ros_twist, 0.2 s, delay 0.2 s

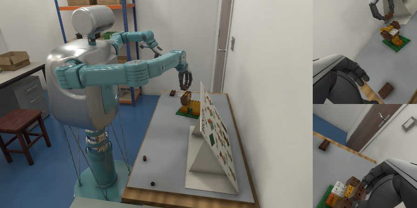R 548 97 197, -1 0 -100, 47 88 0, 26, tips 15 25 124, 21 66 125, 4 66 126. L 373 370 222, 0 0 -100, -97 26 0, 43, tips 15 -18 124, 21 -76 125, 4 -76 125. Base. Camera 601 -991 659, -18 87 -47, 98 18 -4

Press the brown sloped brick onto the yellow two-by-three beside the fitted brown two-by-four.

right_twist: {linear: {x: 0.041, y: 0.018, z: -0.072}, angular: {x: 0.00, y: 0.01, z: 0.29}}
right_gripper: {position: 0.011}
right_thumb: {thumb_x: 0.000, thumb_y: 0.000, thumb_z: 0.000}
right_index: {index_x: 0.000, index_y: 0.000, index_z: 0.000}
right_middle: {middle_x: 0.000, middle_y: 0.000, middle_z: 0.000}
left_twist: {linear: {x: 0.000, y: 0.000, z: 0.000}, angular: {x: 0.00, y: 0.00, z: 0.00}}
left_gripper: {position: 0.043}
left_thumb: {thumb_x: 0.000, thumb_y: 0.000, thumb_z: 0.000}
left_index: {index_x: 0.000, index_y: 0.000, index_z: 0.000}
left_middle: {middle_x: 0.000, middle_y: 0.000, middle_z: 0.000}
cmd_vel: {linear: {x: 0.000, y: 0.000}, angular: {z: 0.00}}
